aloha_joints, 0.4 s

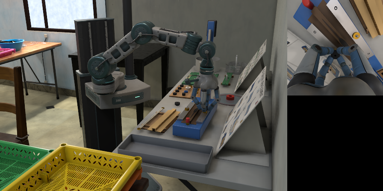R joints 35 -81 45 66 -1 69 -85, 537 259 93, 0 0 -100, -66 75 0, 21, tips 0 -19 157, 20 0 157, 0 21 157, -20 0 156. Torso joints 533. Base. Camera 1571 -578 613, -84 43 -33, 46 89 -2
[0.611, -1.412, 0.792, 1.144, -0.010, 1.208, -1.486, 0.13, 0.000, -0.019, 0.157, 0.020, 0.000, 0.157, 0.000, 0.021, 0.157, -0.020, 0.000, 0.156, 0.533, 0.000, 0.000, 0.000]

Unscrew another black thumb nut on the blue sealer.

[0.599, -1.403, 0.778, 1.151, -0.002, 1.219, -2.398, 0.04, 0.000, 0.004, 0.144, -0.012, 0.001, 0.136, 0.000, -0.015, 0.132, 0.012, 0.001, 0.135, 0.529, 0.000, 0.000, 0.001]
